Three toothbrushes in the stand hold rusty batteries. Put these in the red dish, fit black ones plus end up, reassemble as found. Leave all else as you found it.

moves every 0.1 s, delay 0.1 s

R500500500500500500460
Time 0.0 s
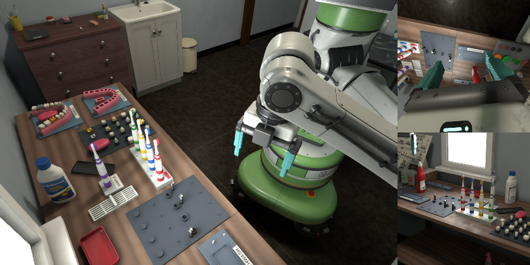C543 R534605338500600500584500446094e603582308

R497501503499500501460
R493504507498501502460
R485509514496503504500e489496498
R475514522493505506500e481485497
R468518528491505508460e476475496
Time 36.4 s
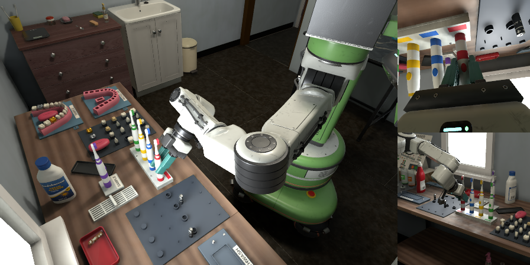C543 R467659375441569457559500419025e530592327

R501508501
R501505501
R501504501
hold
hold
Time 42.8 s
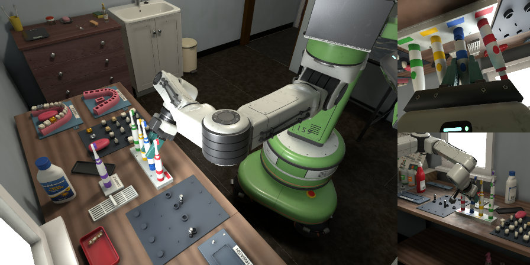C543 R458655387448570452558489420024e516590340

R501496498506500504500
hold
hold
hold
R500503501
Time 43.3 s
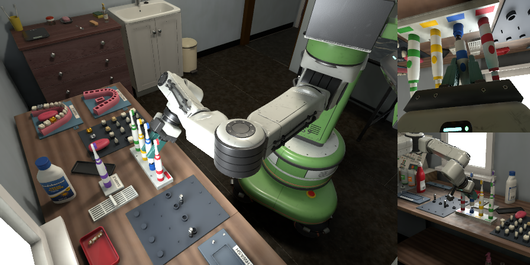C543 R459653386443571458559500419024e521591335

R499506501499500499500
R499509501499500498500
R499510501
R500508500
R500505500
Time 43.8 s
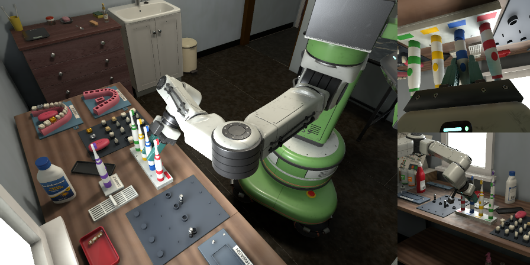C543 R459657386444572458559498419024e520593336

R501503499
R502502498
R502504498e500497500
R501506499e498501501
R500509500e498505501
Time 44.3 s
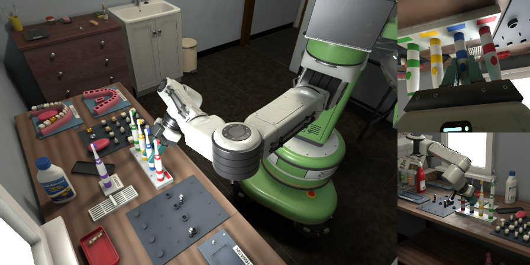C543 R459659386444571458559499419024e520594336

R500513500
R500516500500500499500
R500518500
R500515500
R500511500
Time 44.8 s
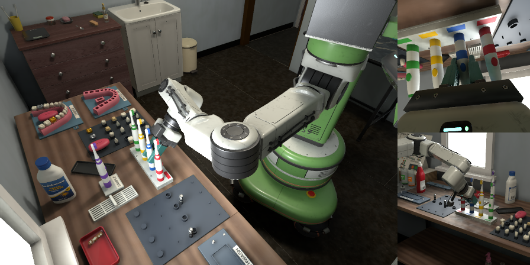C543 R459659386443570456559498420024e519594336

R500508500
R501505500
R501504500
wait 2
R500504500501500498513
hold
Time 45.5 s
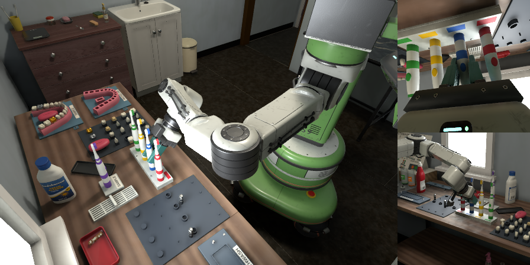C543 R459659385444570457559498420024e519594336

hold
hold
R500503500
hold
R502500502
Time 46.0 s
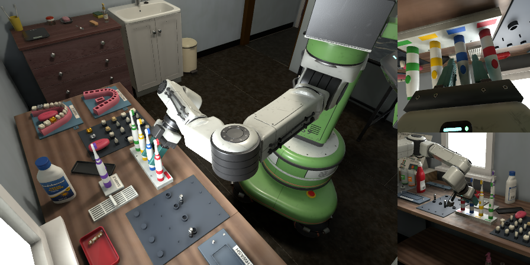C543 R459660385445571457559498420037e519595336

R506500505
R513499510e496499504
R520499516e493500507
R518499519e489501510
R509500521500500501500
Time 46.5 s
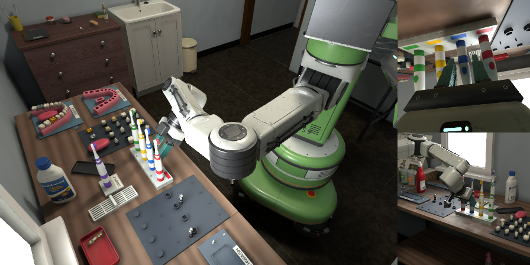C543 R464660389445572457559498419037e518595338

R497499523
R487498525501500501500
R483498522501500501500e485501520
R487499516
R493499509500500501500
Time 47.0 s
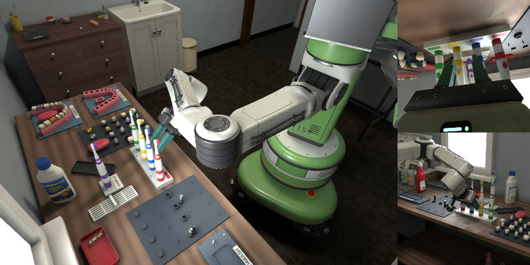C543 R462659401444571458559499419037e510597347

R497499504
hold
hold
hold
R497500497
R493500494
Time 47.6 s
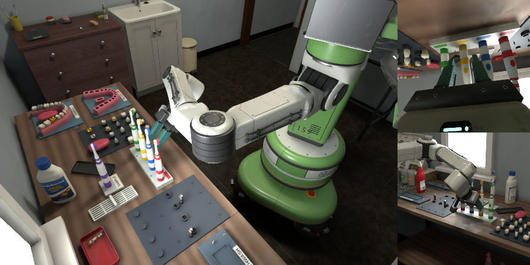C543 R460659404443571458559500419037e509597349

R487500490
R482500487
R484499488
R488499491e502496495
R492500494
